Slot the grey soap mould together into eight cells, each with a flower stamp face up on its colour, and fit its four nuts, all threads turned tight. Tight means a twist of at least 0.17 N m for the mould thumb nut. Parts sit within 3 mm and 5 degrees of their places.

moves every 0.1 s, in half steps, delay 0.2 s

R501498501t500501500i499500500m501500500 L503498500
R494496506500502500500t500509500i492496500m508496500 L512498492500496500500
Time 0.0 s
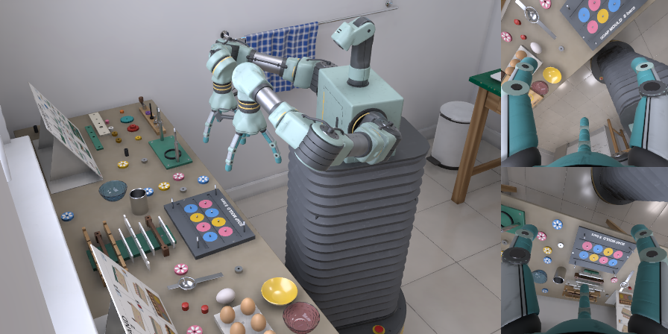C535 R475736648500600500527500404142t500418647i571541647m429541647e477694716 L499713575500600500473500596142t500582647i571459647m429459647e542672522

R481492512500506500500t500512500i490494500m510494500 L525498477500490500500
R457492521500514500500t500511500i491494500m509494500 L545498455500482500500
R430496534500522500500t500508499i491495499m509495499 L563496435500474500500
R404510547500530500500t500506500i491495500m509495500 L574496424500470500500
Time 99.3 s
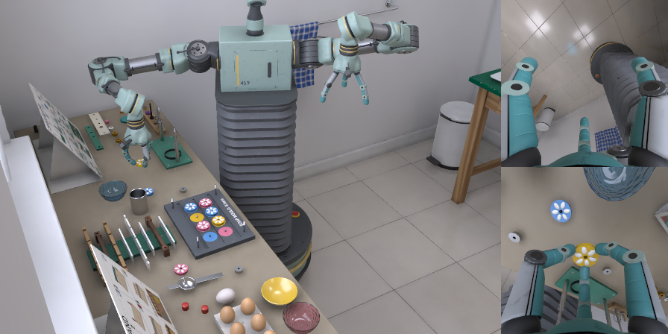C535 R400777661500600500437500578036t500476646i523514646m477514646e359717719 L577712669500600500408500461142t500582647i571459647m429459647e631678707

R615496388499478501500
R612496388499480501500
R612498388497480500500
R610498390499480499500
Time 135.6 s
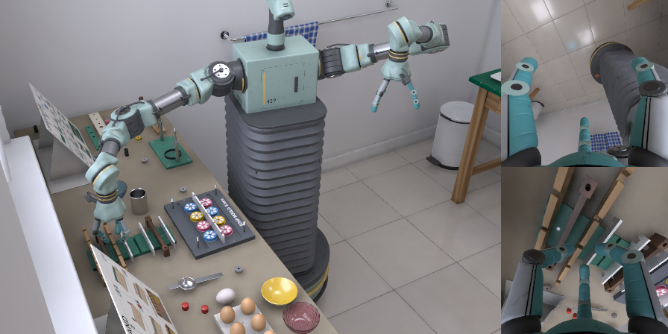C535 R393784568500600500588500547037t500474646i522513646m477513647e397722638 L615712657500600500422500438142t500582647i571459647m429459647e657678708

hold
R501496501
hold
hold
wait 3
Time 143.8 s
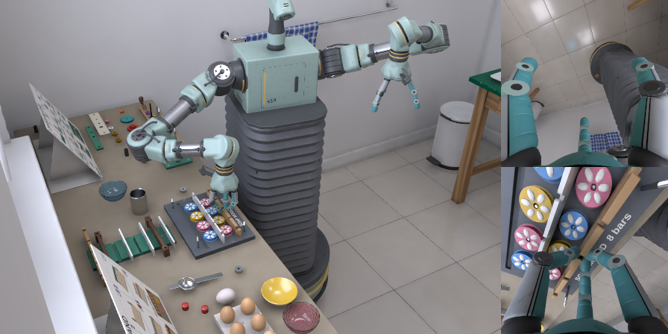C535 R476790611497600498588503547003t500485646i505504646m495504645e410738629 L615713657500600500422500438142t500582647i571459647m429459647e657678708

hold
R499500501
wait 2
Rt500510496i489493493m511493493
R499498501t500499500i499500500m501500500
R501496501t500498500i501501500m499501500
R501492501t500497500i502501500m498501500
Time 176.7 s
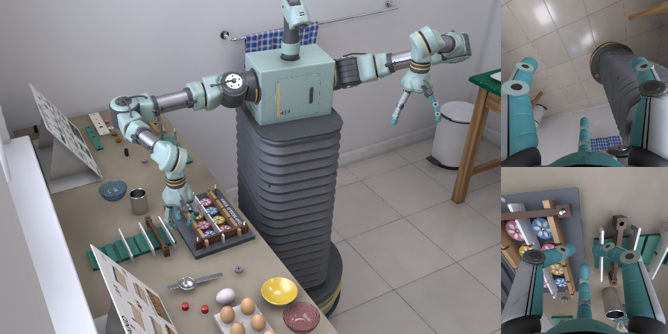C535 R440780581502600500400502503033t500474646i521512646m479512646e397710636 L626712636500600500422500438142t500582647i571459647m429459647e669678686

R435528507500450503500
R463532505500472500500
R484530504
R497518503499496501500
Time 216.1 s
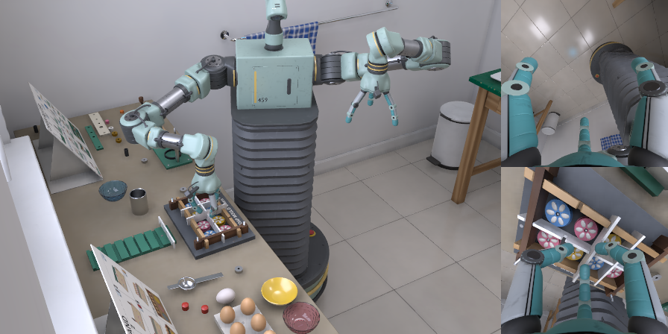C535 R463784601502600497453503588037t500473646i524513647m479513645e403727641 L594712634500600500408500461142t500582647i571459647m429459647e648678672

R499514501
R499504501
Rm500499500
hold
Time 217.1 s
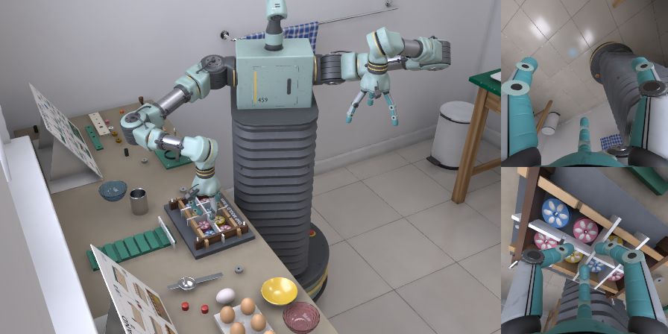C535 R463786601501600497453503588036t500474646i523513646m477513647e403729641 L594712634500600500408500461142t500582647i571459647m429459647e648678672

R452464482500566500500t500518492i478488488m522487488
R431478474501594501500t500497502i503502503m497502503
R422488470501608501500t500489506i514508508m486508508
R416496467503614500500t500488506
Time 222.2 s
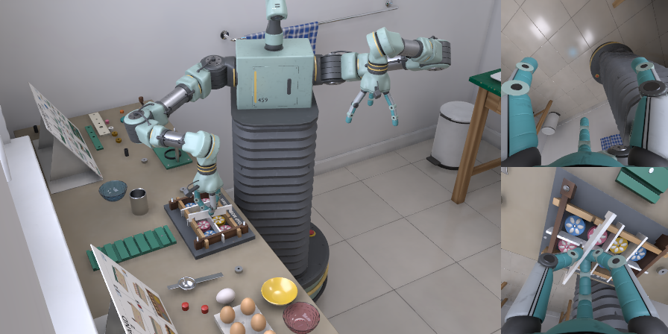C535 R467777592501600496458504590001t500490646i505505646m494505645e408724636 L594712634500600500408500461142t500582647i571459647m429459647e648678672

R497508503
hold
hold
hold
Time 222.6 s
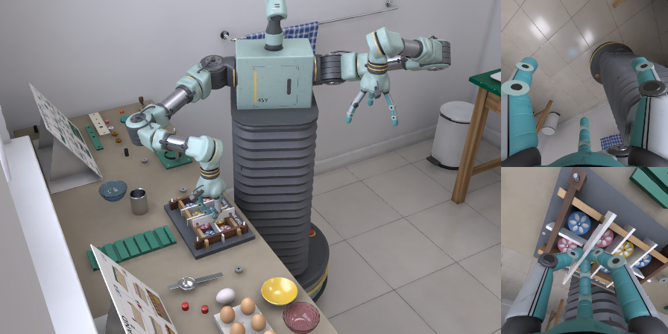C535 R468781593502600496453504588001t500490646i505505646m494505645e409726635 L594712634500600500408500461142t500582647i571459647m429459647e648678672

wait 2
R499500501499498499500i480485483
R499502501499496499500
R499506501499496499500
R500508503
R500510503
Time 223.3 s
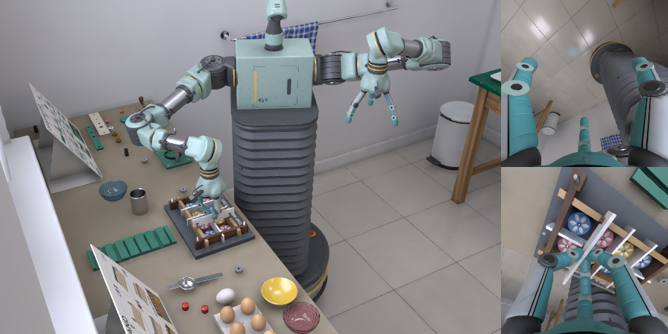C535 R468781592502600496452505588001t500490646i505505646m494505645e409726636 L594712634500600500408500461142t500582647i571459647m429459647e648678672

R500510503
R499510501
R499510501
R499510501
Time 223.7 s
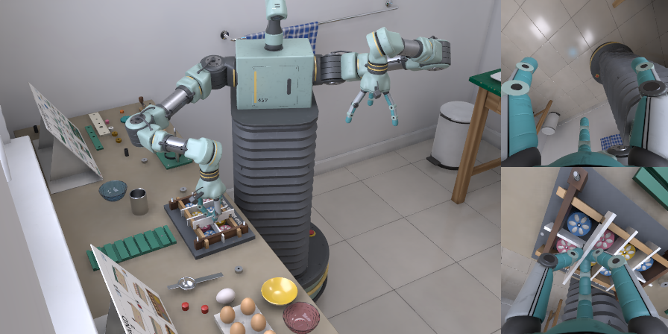C535 R468783593503600496451505587001t500490646i505505646m494505645e409727636 L594712634500600500408500461142t500582647i571459647m429459647e648678672

R499512501
R499510501
hold
Ri479486483
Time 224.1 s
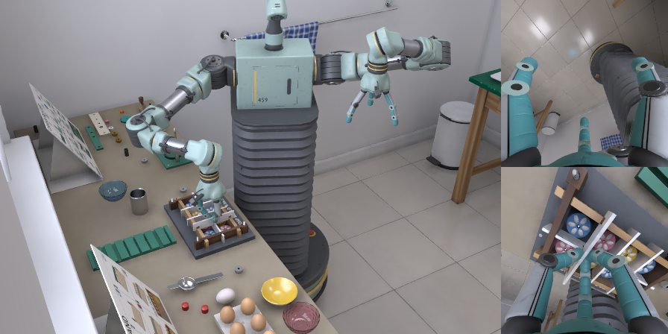C535 R468785593503600495451505587001t500490646i505505646m494505645e409728636 L594712634500600500408500461142t500582647i571459647m429459647e648678672

hold
hold
Rt500515492i484489488m516490489
R500498503t500505498i494496497m506496497
R500496503t500499500i501500500m499500500
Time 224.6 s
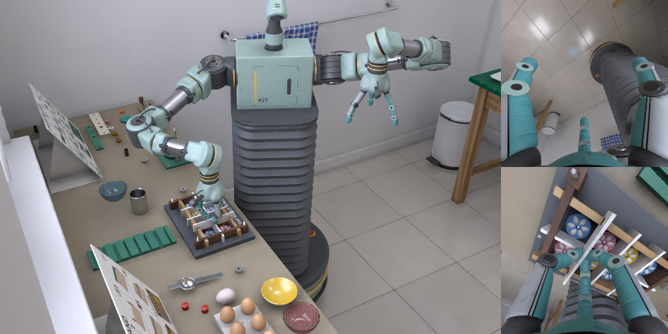C535 R468786592503600496451505587001t500490646i505505646m494505645e409729636 L594712634500600500408500461142t500582647i571459647m429459647e648678672

R500494503t500498500i502501500m498501500
R500488503t500497499i503501499m497502499
R500482500t500497499i503502499m497502499
R501474499t500488500i514506500m489505501
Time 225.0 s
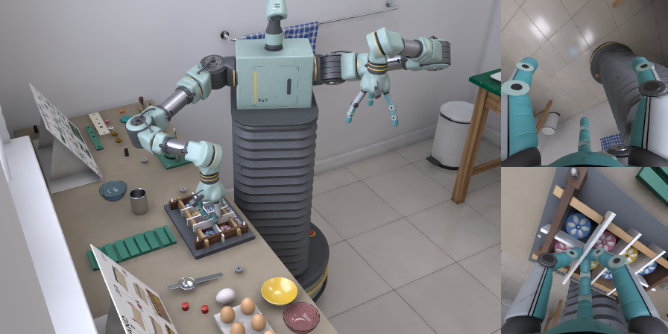C535 R468786593503600496451505587005t500487647i507506647m493506646e409729636 L594712634500600500408500461142t500582647i571459647m429459647e648678672

R503472494t500487500i516507500m486506501
R507476487501502501500i513506501m488505502
R510484482i507503501
R510492485504502502500
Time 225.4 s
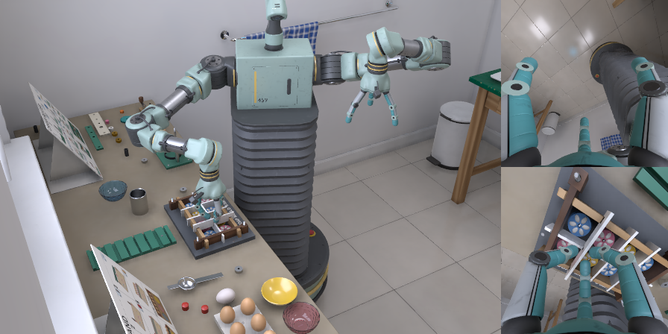C535 R468782592503600496451505587024t500478647i516511646m484510646e409727636 L594712634500600500408500461142t500582647i571459647m429459647e648678672

R507496490m498501500
R503498497500502500500
hold
hold
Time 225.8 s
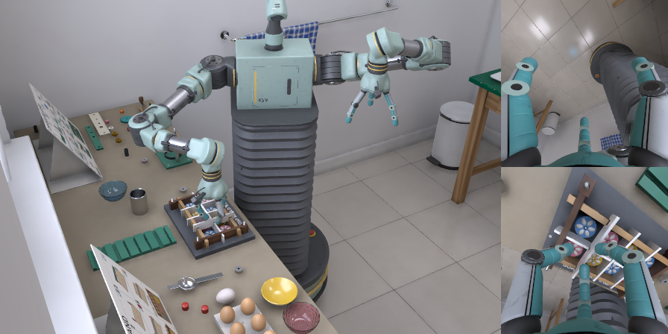C535 R470780589502600497452503588037t500473646i523514647m478513647e412725633 L594712634500600500408500461142t500582647i571459647m429459647e648678672

R499498501500500500500
hold
hold
hold
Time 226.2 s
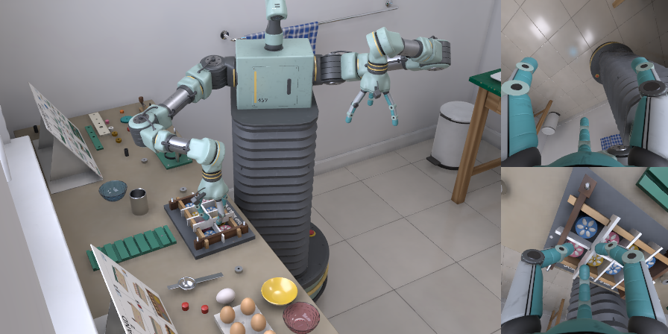C535 R470781589502600497453504588038t500473646i523514647m477514647e412725633 L594712634500600500408500461142t500582647i571459647m429459647e648678672

R500502503
R500506503
R500510503
R499510501
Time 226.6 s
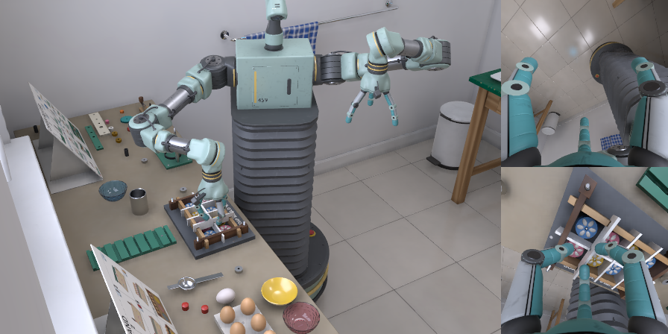C535 R470781589502600497453504588038t500473646i523514647m477514647e412725633 L594712634500600500408500461142t500582647i571459647m429459647e648678672

R499512501
R499514501
R499516501
R500514503
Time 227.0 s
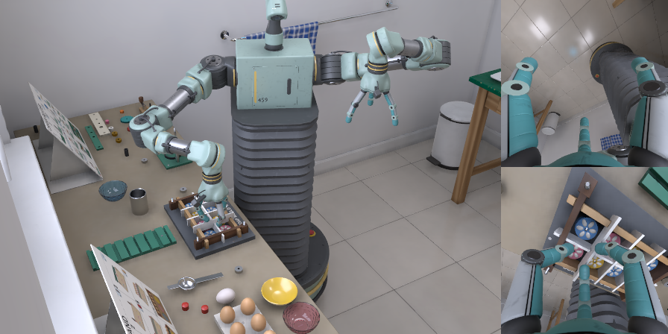C535 R470783589502600497453503588037t500473646i523513647m477513646e412726633 L594712634500600500408500461142t500582647i571459647m429459647e648678672

R499516501
R500512503
hold
hold
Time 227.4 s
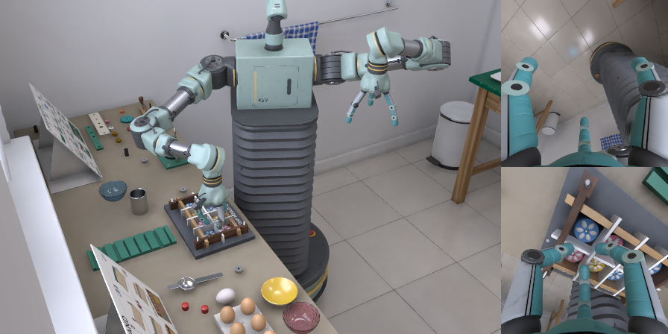C535 R470786589502600497453503588038t500473646i523513647m477513646e413728633 L594712634500600500408500461142t500582647i571459647m429459647e648678672

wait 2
R494482503t500499500i501501500m499501500
R487464504500504500500
R459454506500510500500
R426462509500520500500
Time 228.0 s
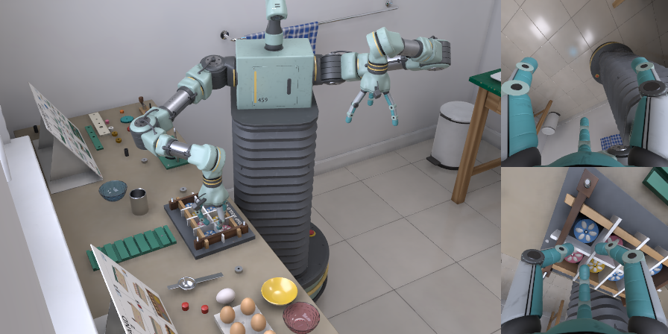C535 R470786589501600497453503588038t500473646i523513647m477513646e413728633 L594712634500600500408500461142t500582647i571459647m429459647e648678672

R385476513501530501500
R358488516503536500500
R343494517503542500500
R335498518503544500500
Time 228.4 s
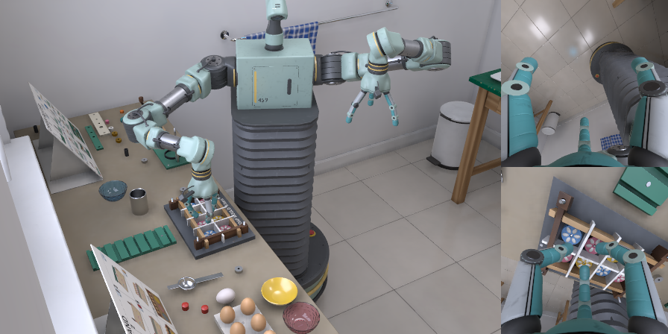C535 R459779590501600497462503592040t500472646i524514646m476514646e405724638 L594712634500600500408500461142t500582647i571459647m429459647e648678672

R335498518501544501500
R337498517501542501500
R345496517501540501500
R355496516501538501500
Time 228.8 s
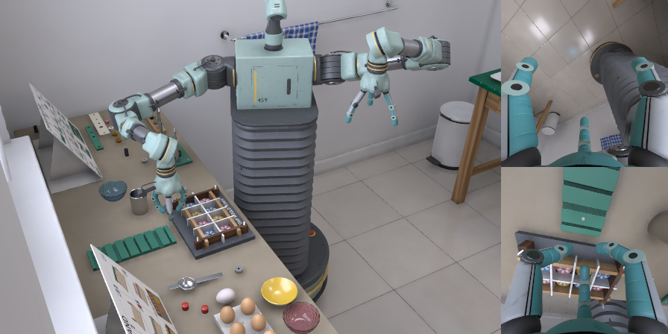C535 R430779593500600499487501599040t500472646i524514646m476514646e391721653 L594712634500600500408500461142t500582647i571459647m429459647e648678672

R378496514500532500500
R401498512500526500500
R429498509500520500500
R452498507501514501500
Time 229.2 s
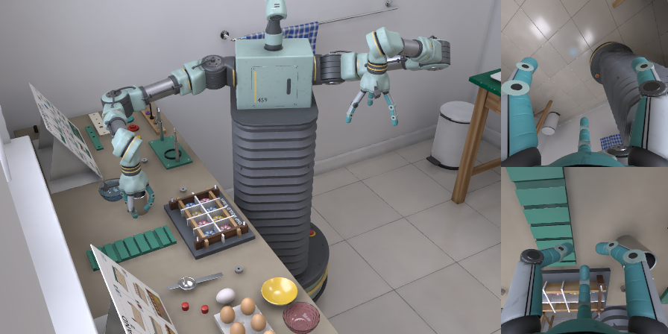C535 R404779595500600499511501599040t500472646i524514646m476514646e384719664 L594712634500600500408500461142t500582647i571459647m429459647e648678672

R476496504
hold
R499496501
hold
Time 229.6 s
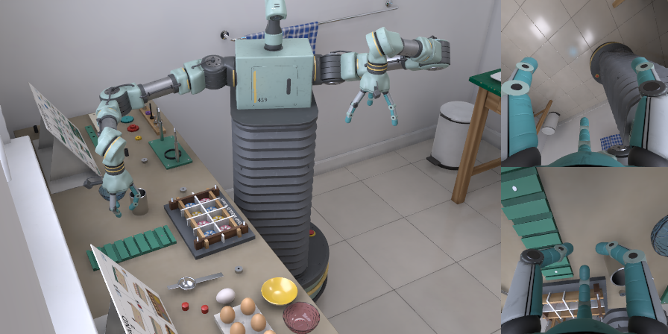C535 R393779597500600500521500598040t500472646i524514646m476514646e382718667 L594712634500600500408500461142t500582647i571459647m429459647e648678672

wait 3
R504496502
hold
hold
R503498503
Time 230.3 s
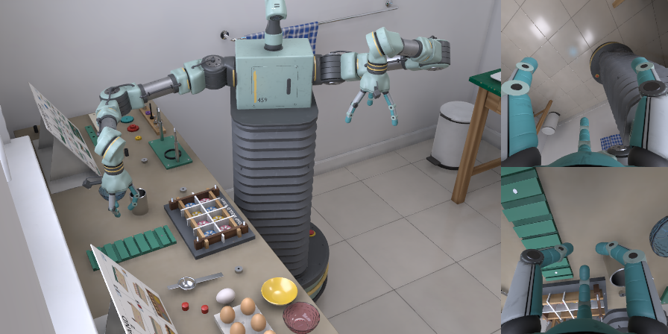C535 R393779597500600500521500598040t500472646i524514646m476514646e382718666 L594712634500600500408500461142t500582647i571459647m429459647e648678672

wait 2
R500496503 B501500501
B508503507
B520508518
B532514529
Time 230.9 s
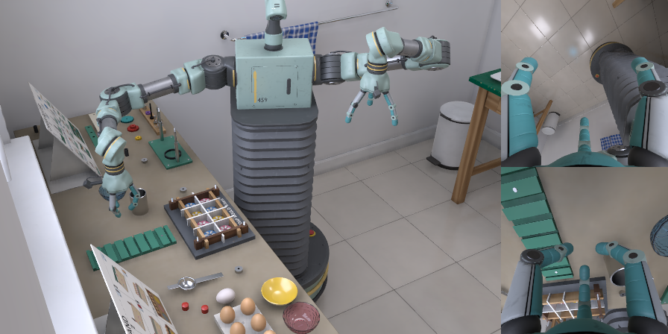C535 R393779596500600500521500598040t500472646i524514646m476514646e382718666 L594712634500600500408500461142t500582647i571459647m429459647e648678672

B540517536
B541518537
B535515532
B523510521
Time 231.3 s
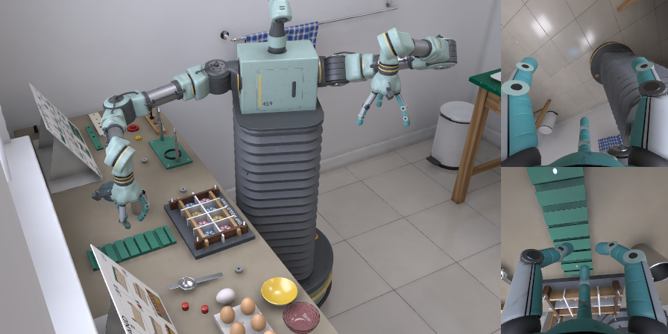C535 R407779578500600500514500599040t500472646i524514646m476514646e392718646 L604712630500600500411500455142t500582647i571459647m429459647e656678671

B511504511
B511503510
B522505519
B535510530
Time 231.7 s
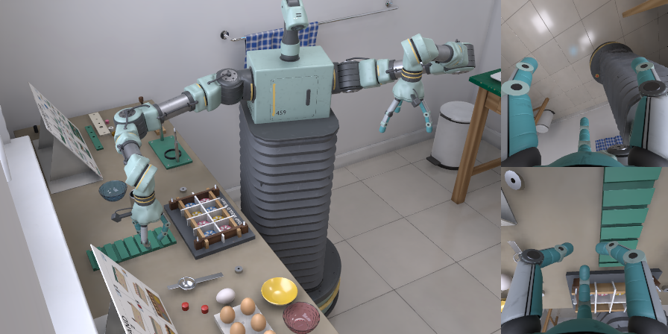C535 R423779560499600501507500600040t500472646i524514646m476514646e401718629 L617713624499600501414500449142t500582647i571459647m429459647e665678670

B543512536
B543512535
B537510529
B523506519
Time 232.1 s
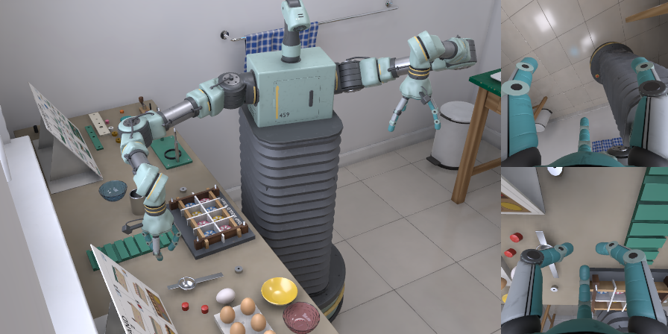C535 R437779543500600500500500600040t500472646i524514646m476514646e413718608 L625712621500600500418500443142t500582647i571459647m429459647e671678668

hold
hold
hold
hold
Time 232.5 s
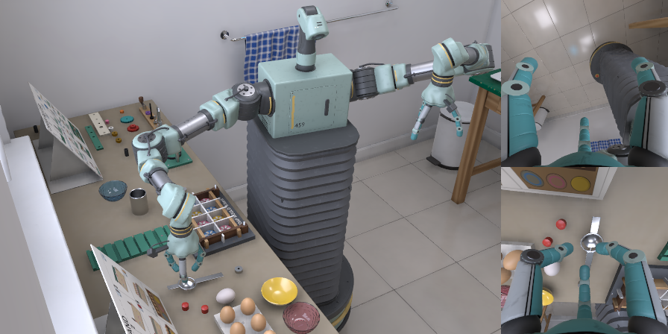C535 R453779527499600500494499600040t500472646i524514646m476514646e422718592 L637713616499600501421500438142t500582647i571459647m429459647e678678668

hold
hold
hold
hold
